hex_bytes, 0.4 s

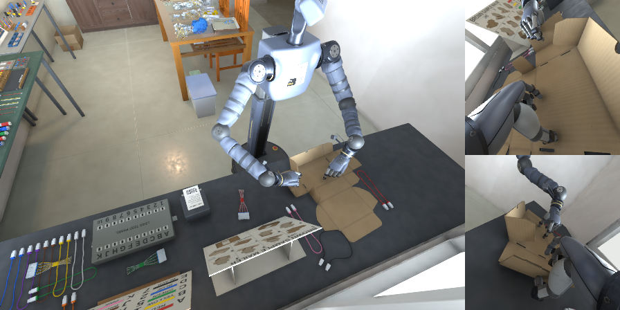R 329 970 555, 35 93 11, 89 -36 27, 31, tips 17 15 107, 16 78 108, 6 44 75, -10 40 66, -22 39 60. L 560 996 629, 0 100 -2, 70 1 72, 54, tips 15 3 124, 15 -89 125, 6 -44 73, -10 -40 65, -22 -39 59. Base. Camera 1012, 2 80 60, 100 -2 0

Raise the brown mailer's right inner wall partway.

844A896B2A247FF80BB107FA8097F1800800800800800800800800800800800800800800800800800800974800800800800800800800800800800800800800800800800800800
